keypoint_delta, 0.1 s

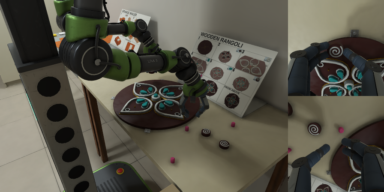R 169 524 690, -1 100 1, -98 -1 20, 25, tips 0 -22 146, 12 20 146, -12 20 147. L 19 520 1100, -2 100 0, 95 2 -30, 29, tips 0 24 146, 12 -22 147, -12 -22 147. Base. Camera 598, -2 53 85, 100 5 0

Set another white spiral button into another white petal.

R544513466502500484500501508t500500500i500500500m500500500 L547501442489499506516500492t500494498i500505499m500504498 B500500500
